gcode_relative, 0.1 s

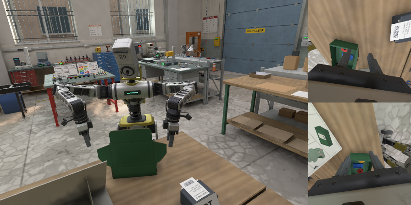R 491 -231 1032, -1 10 -99, -96 -29 -2, 55. L 554 198 1033, -1 -14 -99, 100 0 -1, 49. Base. Camera 1354 93 1541, -94 4 -34, 6 100 -5

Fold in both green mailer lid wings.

T1 G91 G1 X17.0 Y10.4 Z-0.3 A0.8 B1.0 C-4.6 S50.4
